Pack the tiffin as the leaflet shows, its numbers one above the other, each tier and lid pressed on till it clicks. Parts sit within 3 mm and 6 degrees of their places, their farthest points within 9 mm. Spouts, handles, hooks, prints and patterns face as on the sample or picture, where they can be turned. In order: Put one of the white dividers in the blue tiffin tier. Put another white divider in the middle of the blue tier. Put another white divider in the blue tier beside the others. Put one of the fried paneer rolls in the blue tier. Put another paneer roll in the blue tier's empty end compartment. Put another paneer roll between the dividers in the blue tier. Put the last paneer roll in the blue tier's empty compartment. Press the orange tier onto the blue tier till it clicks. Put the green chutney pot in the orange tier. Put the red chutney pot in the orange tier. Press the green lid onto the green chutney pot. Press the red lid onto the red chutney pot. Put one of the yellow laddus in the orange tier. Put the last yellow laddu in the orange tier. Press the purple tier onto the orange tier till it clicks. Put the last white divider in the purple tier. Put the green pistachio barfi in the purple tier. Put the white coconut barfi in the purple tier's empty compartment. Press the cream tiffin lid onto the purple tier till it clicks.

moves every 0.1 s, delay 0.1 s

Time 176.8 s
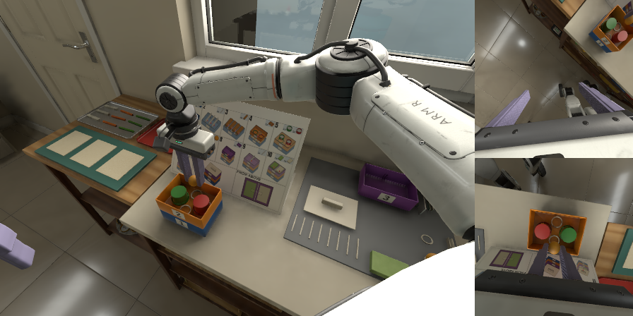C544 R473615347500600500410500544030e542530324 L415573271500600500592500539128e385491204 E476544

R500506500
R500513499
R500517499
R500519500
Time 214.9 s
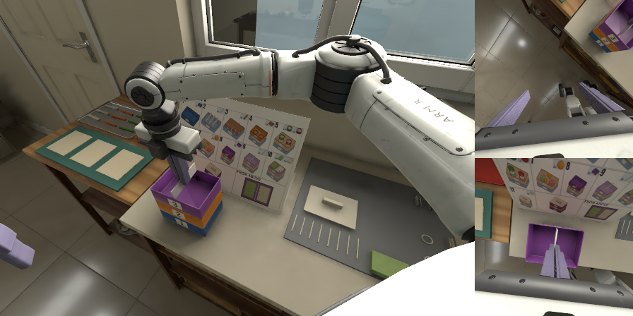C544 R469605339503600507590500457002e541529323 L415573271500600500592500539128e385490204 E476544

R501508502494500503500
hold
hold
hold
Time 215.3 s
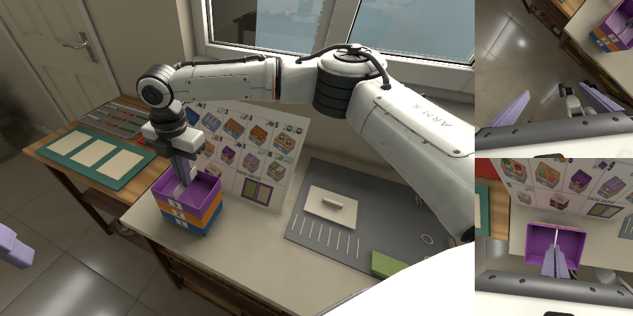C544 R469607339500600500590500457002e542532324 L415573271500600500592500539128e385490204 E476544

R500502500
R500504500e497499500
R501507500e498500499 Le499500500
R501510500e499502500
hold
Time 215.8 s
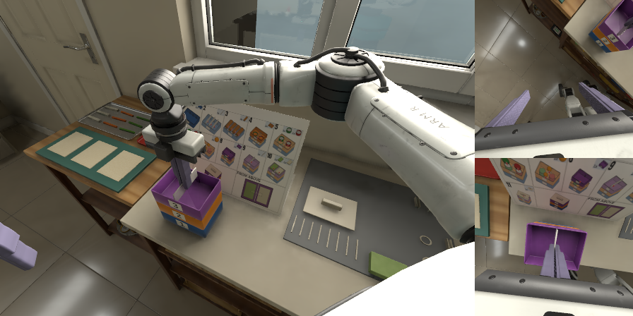C544 R469610339500600501590500457002e542533324 L415574271500600500592500539128e384491205 E476544

R500502501
hold
hold
R500507501
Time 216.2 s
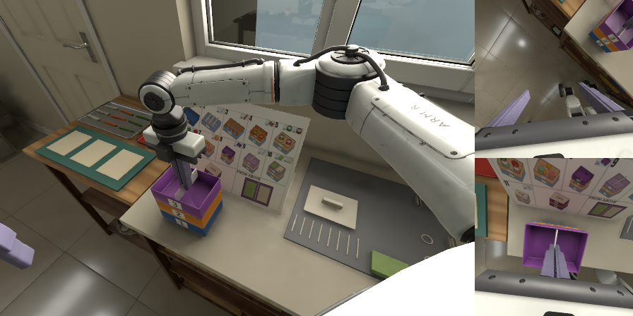C544 R469610339500600501590500457002e542532324 L415573271500600500592500539128e385491204 E476544

R500513500
R500513500
R500511500500500500511
R500507501
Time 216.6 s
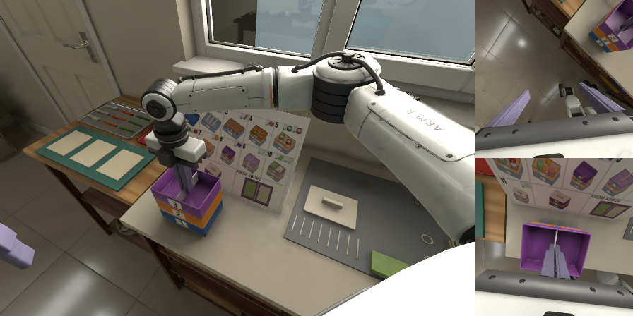C544 R469615339500600501590500457002e542535324 L415573271500600500592500539128e385491204 E476544

hold
hold
hold
hold
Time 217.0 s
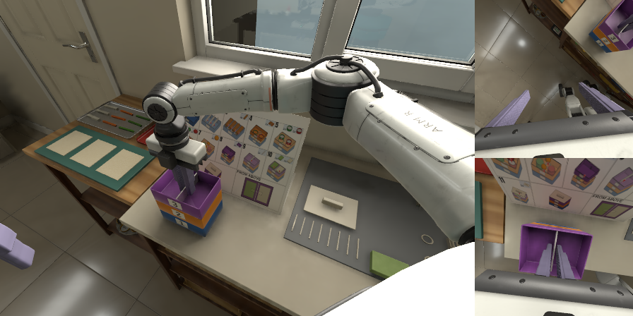C544 R469616339500600501590500457013e542535324 L415573271500600500592500539128e385491204 E476544

hold
hold
hold
R500490500
R501479499499500500500
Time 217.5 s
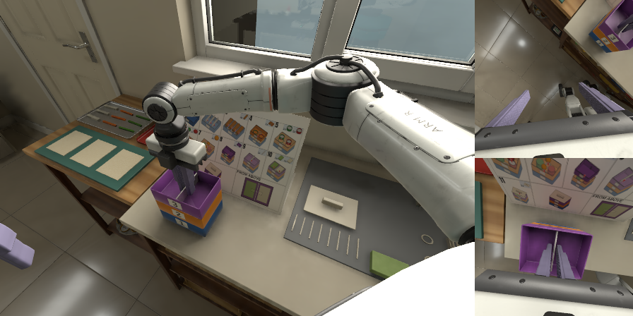C544 R469615339500600501590500457013e542535324 L415573271500600500592500539128e385491204 E476544

R508470497498496500500
R516467494497492500500
R529475490496488500500
R541488486495484500540e541492504
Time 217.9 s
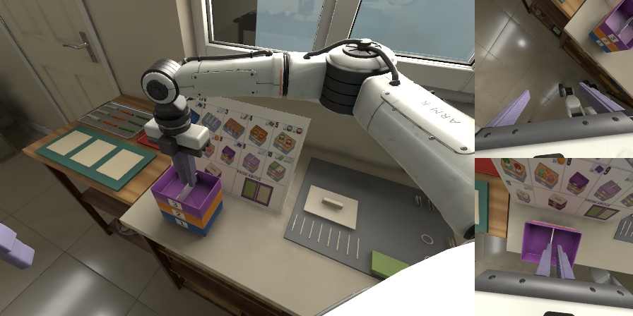C544 R474602337500600498594499465013e551529325 L415573271500600500592500539128e385491204 E476544

R547497484494483499540
R549502483493483499540
R550505483493483498540
R551506483494483498527
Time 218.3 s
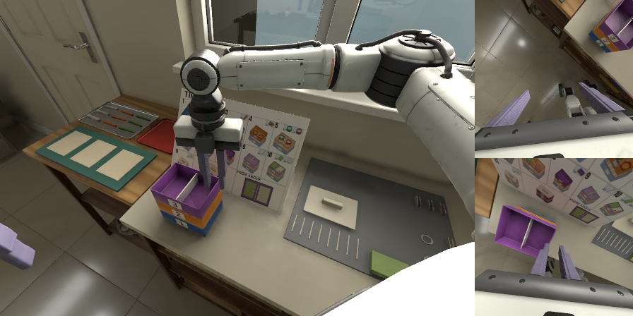C544 R492601331501600491599498487036e566529325 L415573271500600500592500539128e385491204 E476544

R551506483494483498500
R551506483493483498500
R551506483493483498500e536503488
R551506483494483498500e537501485
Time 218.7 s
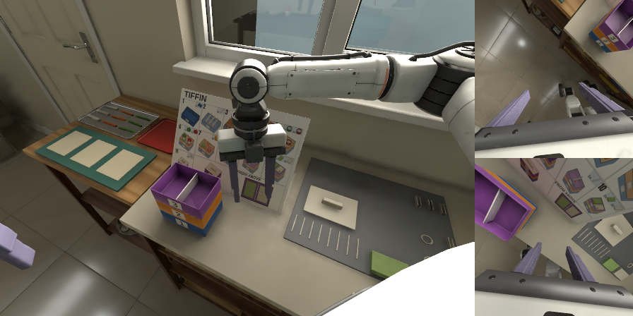C544 R515603323507598483599496514063e584532321 L415573271500600500592500539128e384491204 E476544

R551505484494484498500e536501483
R551504484494484498500
R551505484494483498500
R551506484494483497500
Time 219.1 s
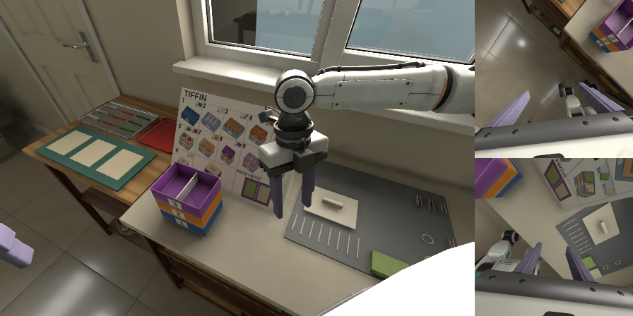C544 R540605314514596476591497542063e605533311 L415573271500600500592500539128e385491204 E476544

R550507485494483497500
R548511486494483497500
R547516486495483497500
R546520487495483496500
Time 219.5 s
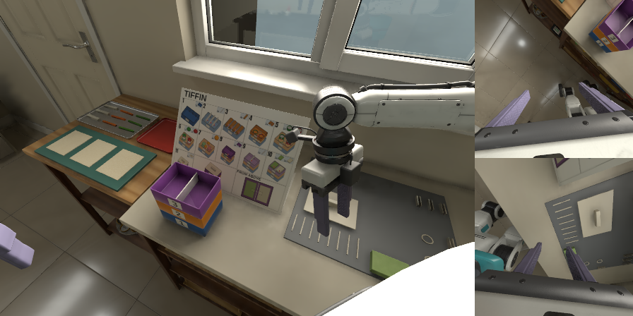C544 R560609308523594473578498562063e615535302 L415573271500600500592500539128e385491204 E476544

R543525488496483496500
R541529489496483496500
R539531490497484495500
R535531491497485495500
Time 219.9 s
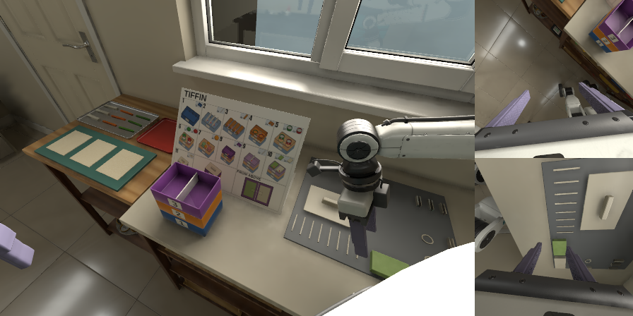C544 R582621302536590475557500582063e624538291 L415573271500600500592500539128e385491204 E476544

R524527494498489497500
R513522497499495499500
R504513499500498499500
hold
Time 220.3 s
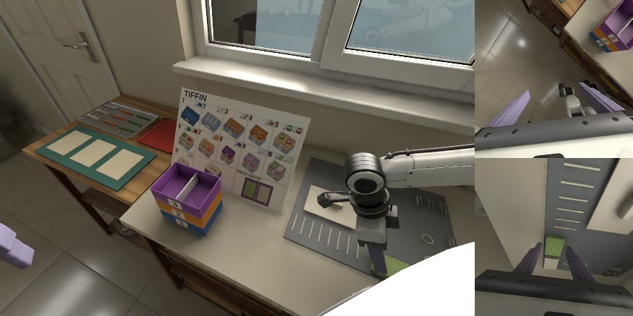C544 R591633299543587477545501589063e624540290 L415573271500600500592500539128e385491204 E476544

R500500500
R500500500
R500501500
R500508501500500501500
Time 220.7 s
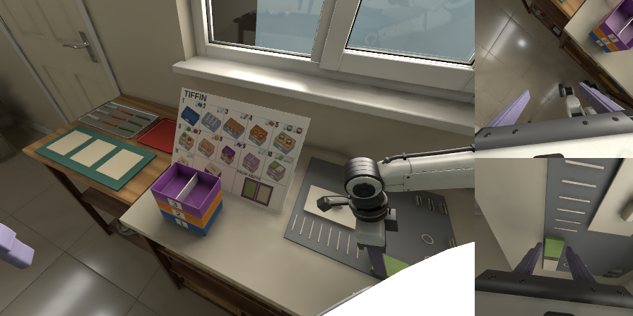C544 R591633299544587478545500589063e624540291 L415573271500600500592500539128e385491204 E476544

R501515501
R501516500e495501507
R500512500
R500506501
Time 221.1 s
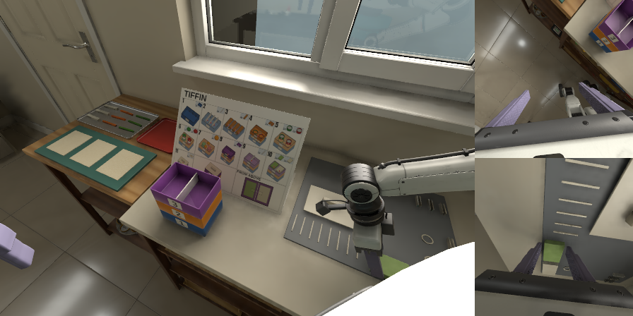C544 R591638299543587478545500589063e623541292 L415573271500600500592500539128e385491204 E476544

hold
hold
R500500500501500500497
R500500500501500500496
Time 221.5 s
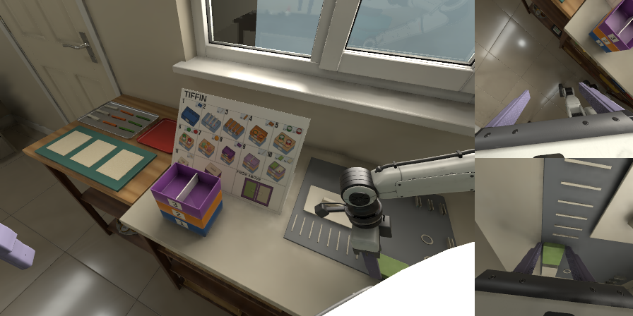C544 R591640300543588478545500589063e622541293 L415573271500600500592500539128e385491204 E476544

hold
hold
R500500499499500500497
hold
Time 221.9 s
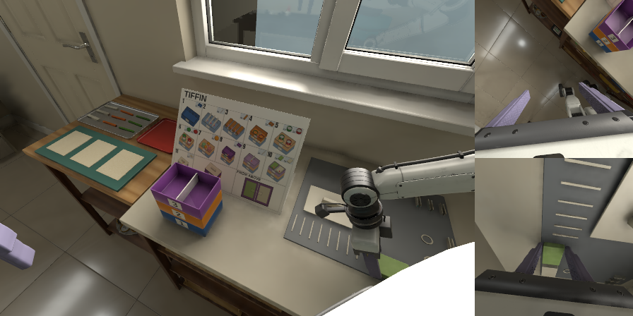C544 R591640299543588479545500589056e622541293 L415573271500600500592500539128e385491204 E476544

R500500500500500500497
hold
R500500501500500500497
hold
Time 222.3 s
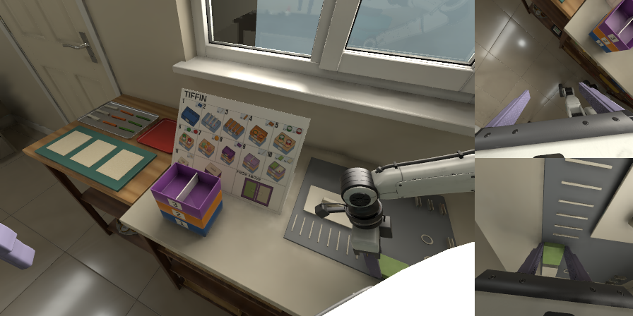C544 R591640299543588478545500589053e622541293 L415573271500600500592500539128e385491204 E476544

hold
R500500500
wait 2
R500496500
R498491500500501500500
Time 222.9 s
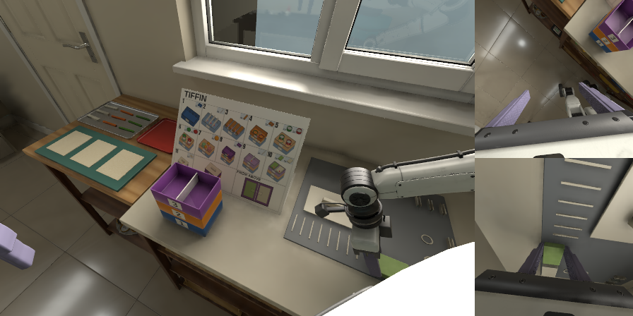C544 R591640299543588478545500589053e622541293 L415573271500600500592500539128e385491204 E476544

R488486504501505501500
R476482508502509502500
R464478512502512503500
R456476514503515504500
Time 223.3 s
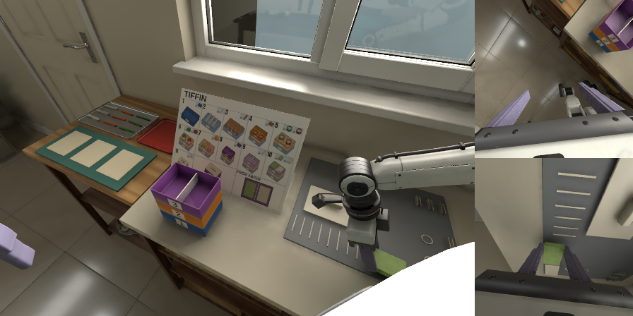C544 R586634301540589477551499586053e622540294 L415573271500600500592500539128e384491204 E476544

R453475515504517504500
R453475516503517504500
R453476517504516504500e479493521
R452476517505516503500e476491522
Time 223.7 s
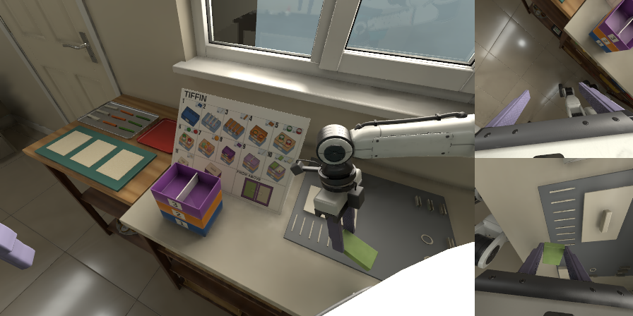C544 R563622309527592473573499568053e612538305 L415573271500600500592500539128e385491204 E476544

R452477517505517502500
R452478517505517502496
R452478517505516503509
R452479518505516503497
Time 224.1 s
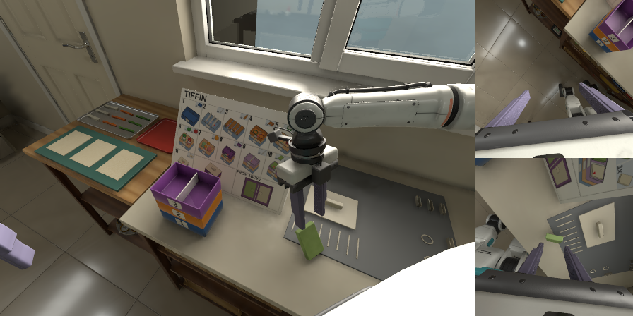C544 R542611317517595475588497547051e600535314 L415573271500600500592500539128e385491204 E476544

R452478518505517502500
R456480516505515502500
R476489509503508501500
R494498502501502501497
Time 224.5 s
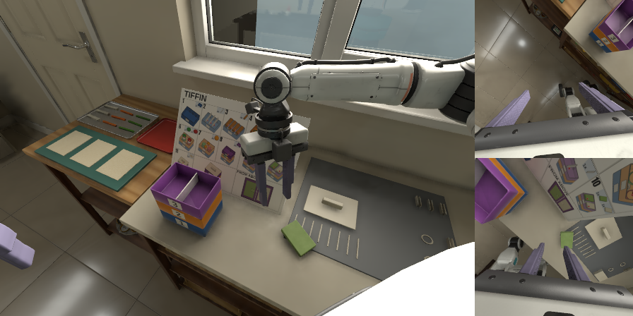C544 R524603324510597478596496527048e590532319 L415573271500600500592500539128e385491204 E476544

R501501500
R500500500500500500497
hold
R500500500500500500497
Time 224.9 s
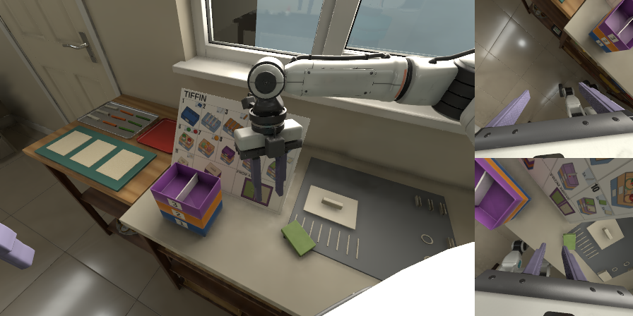C544 R522602325509597479597496525042e588532320 L415573271500600500592500539128e385491204 E476544

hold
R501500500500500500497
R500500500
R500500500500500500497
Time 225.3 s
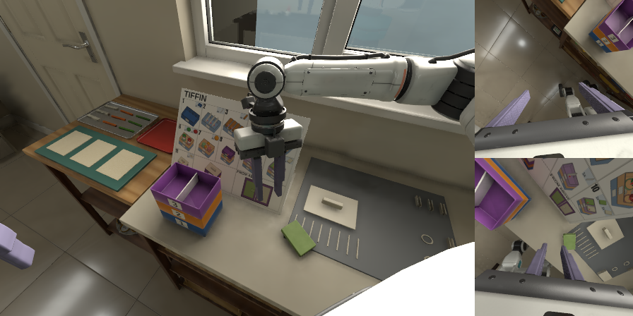C544 R522602325509597479597496525036e588532320 L415573271500600500592500539128e385491204 E476544

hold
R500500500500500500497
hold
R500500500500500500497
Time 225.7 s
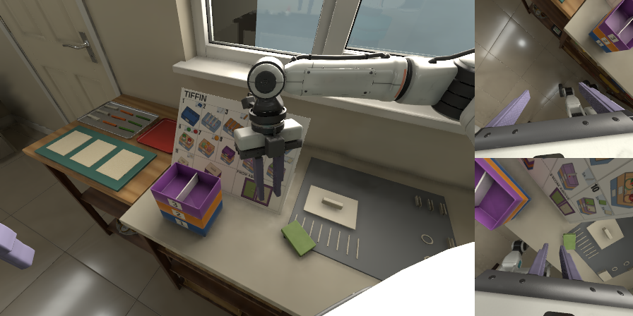C544 R522602325509597479597496525030e588532320 L415573271500600500592500539128e385491204 E476544

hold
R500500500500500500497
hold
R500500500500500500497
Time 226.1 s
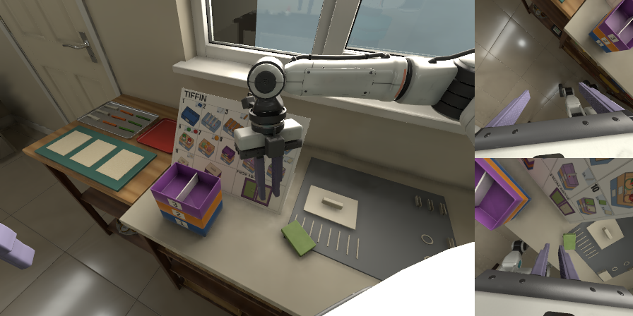C544 R522602325509597479597496525024e588532320 L415573271500600500592500539128e385491204 E476544

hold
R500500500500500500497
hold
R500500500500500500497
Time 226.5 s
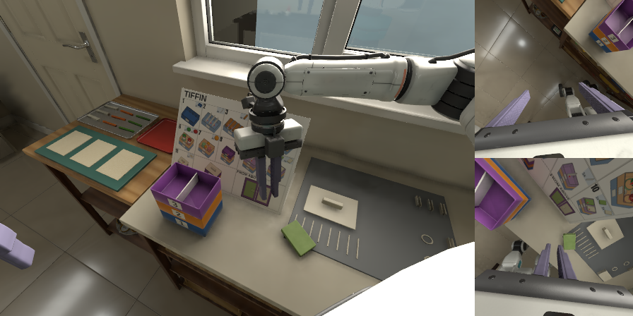C544 R522602325509597479597496525018e588532320 L415573271500600500592500539128e385491204 E476544

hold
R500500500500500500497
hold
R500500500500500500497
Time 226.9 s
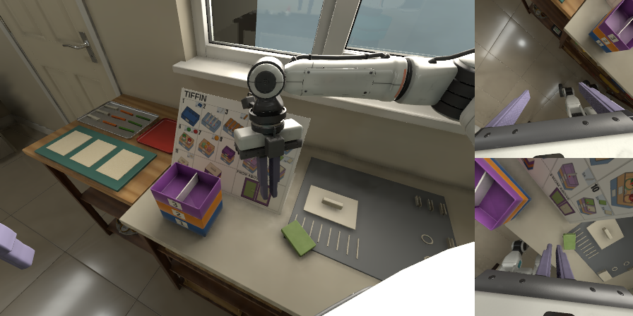C544 R522602325509597479597496525012e588532320 L415573271500600500592500539128e385491204 E476544

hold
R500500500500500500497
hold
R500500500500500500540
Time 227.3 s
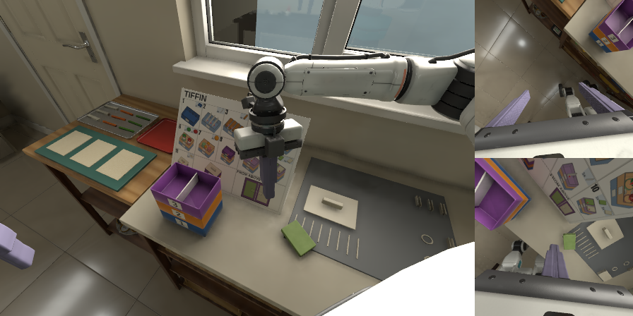C544 R522602325509597479597496525000e588532320 L415573271500600500592500539128e385491204 E476544

R506507499499498499540
R513517498499495499540
R522528498499492498540
R529535498499489497540
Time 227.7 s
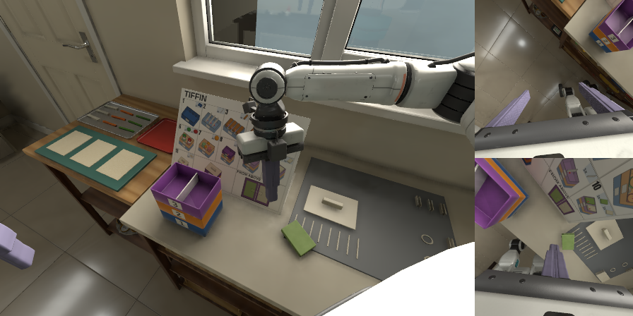C544 R525606324511597478596496528009e590534319 L415573271500600500592500539128e385491204 E476544

R531539497498488497533
R530540497498489497500
R524535498499492497500
R513528499500495499500e501505499
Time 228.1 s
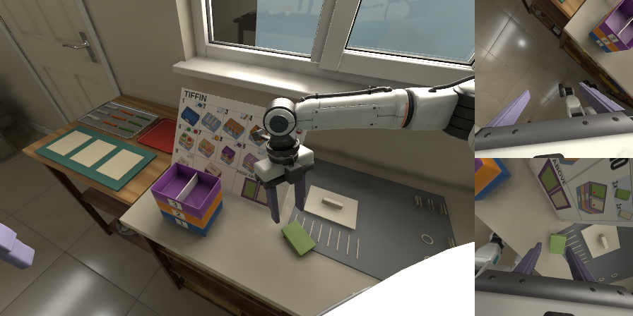C544 R539625323520596478589492546063e596541316 L415573271500600500592500539128e385491204 E476544

R505517500e499503500
R501506500
hold
hold
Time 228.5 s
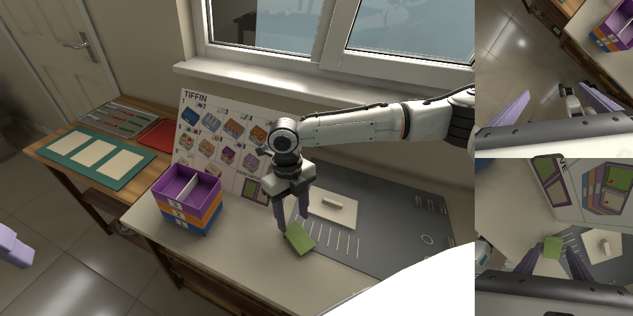C544 R541631322521595478587492548063e596542316 L415573271500600500592500539128e385491204 E476544

R500505501500500499500
R500512501500500498500
R499514501500500498500
R499513500
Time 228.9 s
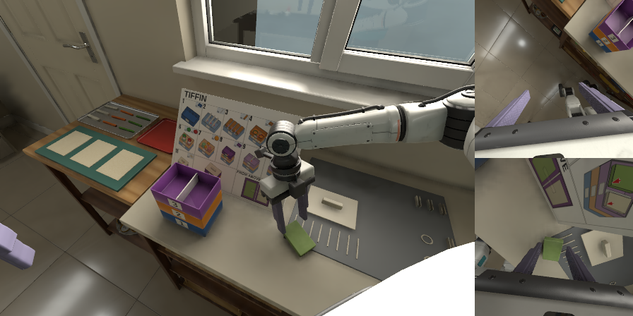C544 R541635323522595478587490548063e593544317 L415573271500600500592500539128e385491204 E476544

R500511500500500499500
R500508500
hold
hold
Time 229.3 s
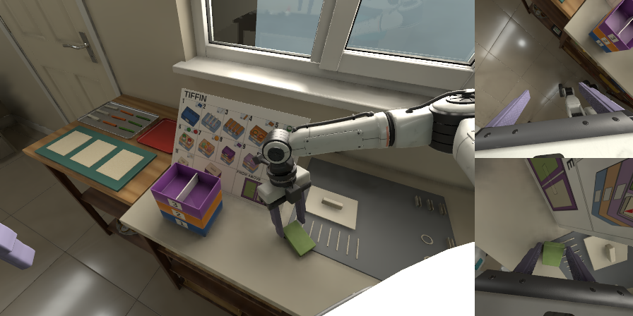C544 R541639323524595478587489548063e592546318 L415573271500600500592500539128e385491204 E476544

R500500501500500500497
hold
R500500500
R500500500500500500496
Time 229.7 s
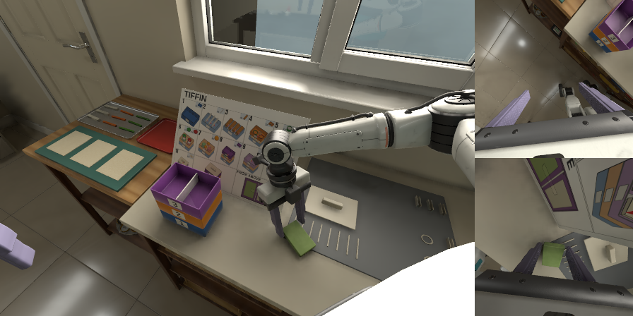C544 R541639323524595478587489548063e592546318 L415573271500600500592500539128e385491204 E476544

hold
R500500500500500500497
hold
R500500500500500500497
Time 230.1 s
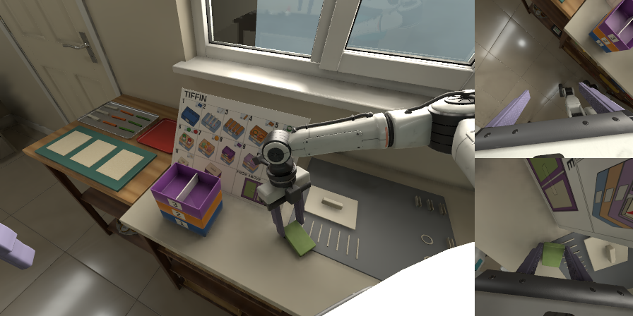C544 R541639323524595478587489548056e592546318 L415573271500600500592500539128e385491204 E476544

hold
R500500500500500500497
hold
hold
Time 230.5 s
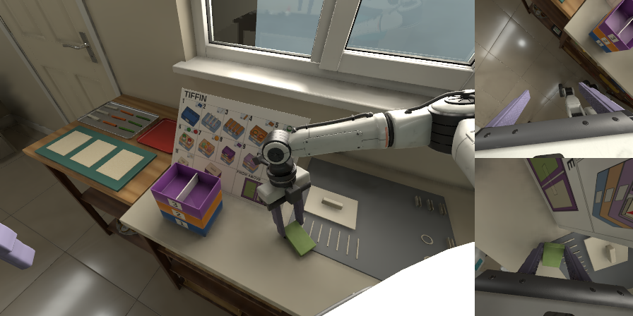C544 R541639323524595478587489548053e592546318 L415573271500600500592500539128e385491204 E476544

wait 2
R500496500
R499491500500501501500
R494482502501503501500
R488473503503506501500
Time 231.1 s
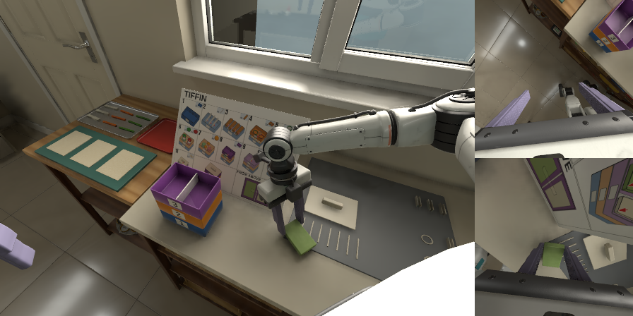C544 R540635323522595479588490546053e593545317 L415573271500600500592500539128e384491204 E476544

R481465505504510502500
R476459507504512503500e497483503
R473457508505513504500e494481504
R471458508505514503500e491483505
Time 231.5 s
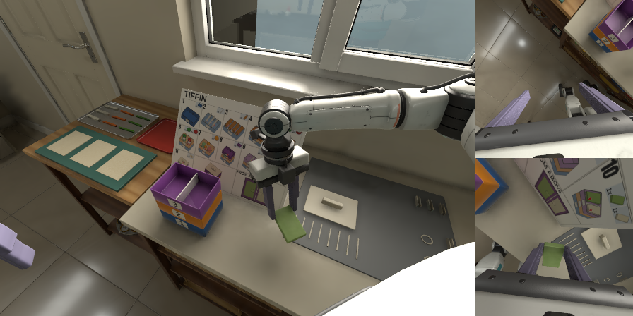C544 R530617326514597483595491529053e592537319 L415573271500600500592500539128e385491204 E476544

R467461509505514503500e483486507
R463465512506514503500e478485508
R460471513506514502500
R457475513506513502500
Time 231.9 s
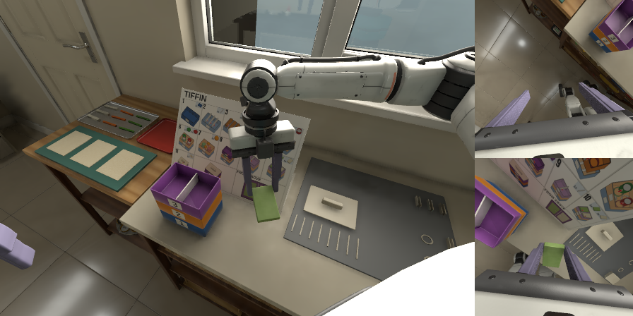C544 R514601332508599489600493507053e582531322 L415573271500600500592500539128e385491204 E476544

R455478514507513501500
R454479515507513501500
R454481515506513502500
R454483515506514502500
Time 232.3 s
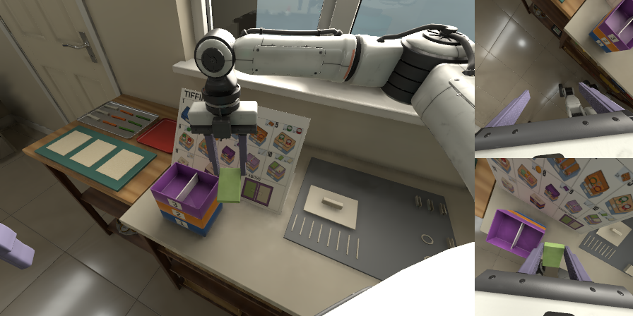C544 R496593337505600497599494489053e569527325 L415573271500600500592500539128e385491204 E476544

R453486515507514501500e455487497
R452491516507513501500
R452498516507513501500
R457506514507512500500
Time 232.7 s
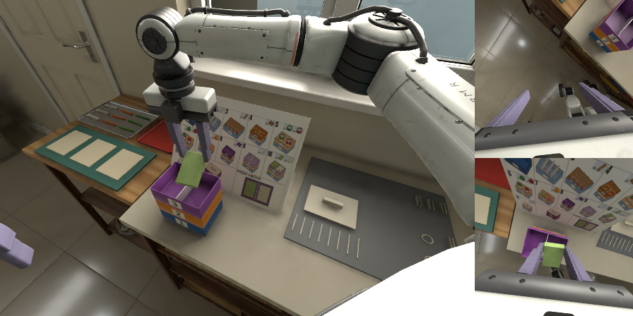C544 R472587345505600506594498465053e542522323 L415572271500600500592500539128e385491204 E476544

R470514510505508500500
R484517506503504500500
R494512503
R499504501501500501500
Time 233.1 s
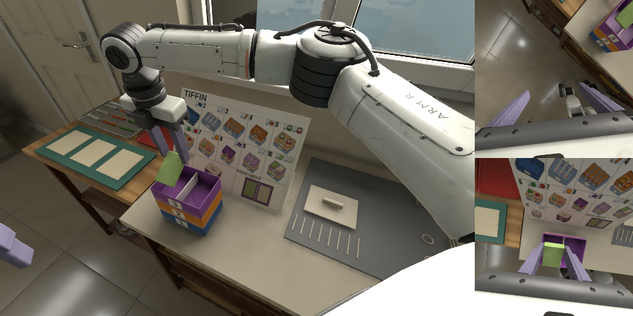C544 R464593348506599511590499457053e532525320 L415573271500600500592500539128e385491204 E476544

hold
hold
R500506501
R500513501
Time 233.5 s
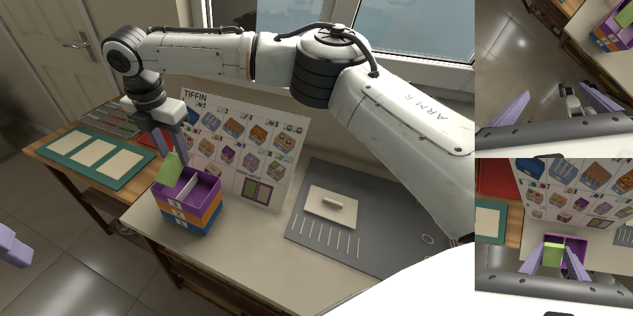C544 R463593348505599511590500457053e532526320 L415573271500600500592500539128e385491204 E476544

R500517500
R500518499
R499518498
R499516497e500504500
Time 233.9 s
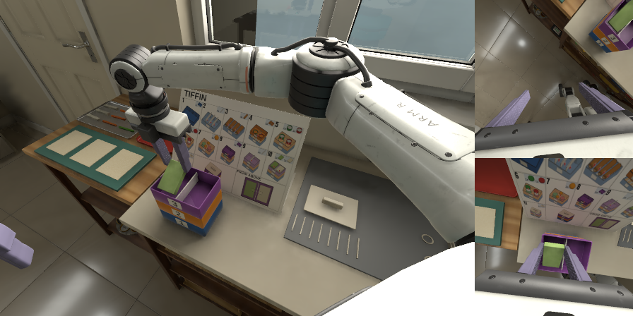C544 R464601348505599511590500457053e532529321 L415573271500600500592500539128e385491204 E476544

R499513498
R499508499499500500510
R500504500
R500501500
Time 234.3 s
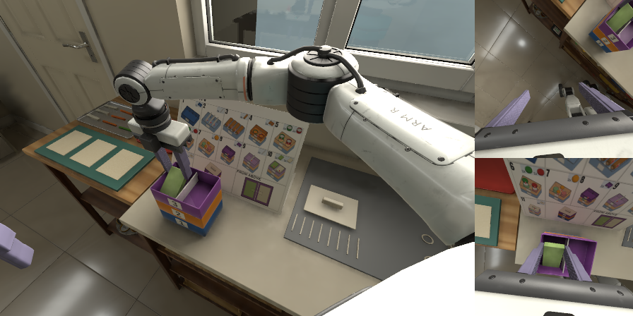C544 R463606348506599510590499457053e531532321 L415573271500600500592500539128e385491204 E476544

hold
hold
hold
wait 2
R510495496499497501500
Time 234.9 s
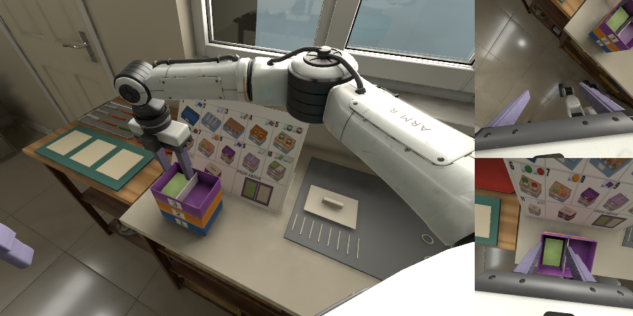C544 R463606348505599510590500457063e531532321 L415573271500600500592500539128e385491204 E476544

R522490491498494501500
R535490487496491501500
R544494482495487501500
R548496480494486501500
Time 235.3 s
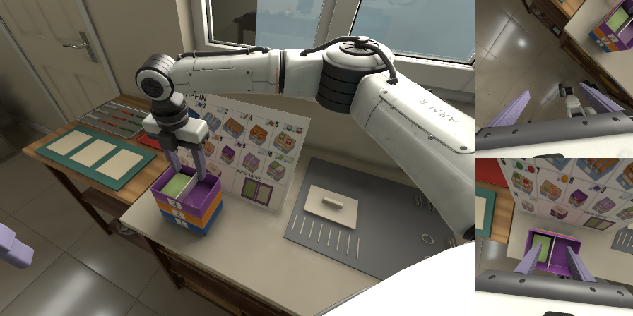C544 R477603342502600506596500470063e550530325 L415573271500600500592500539128e385491204 E476544

R550496480493486501500e554496502
R551498479493485500500e552497498
R551500479493485499500
R551502479493485498500
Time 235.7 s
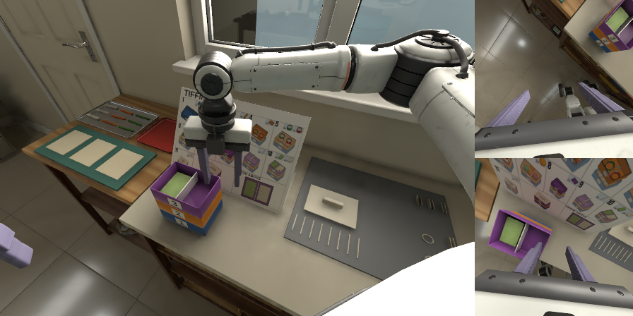C544 R499601332500600498600500492063e574529324 L415572271500600500592500539128e385491204 E476544

R551504479493485498500
R551505479494486498500
R552506480494486497500
R552506480493485497500
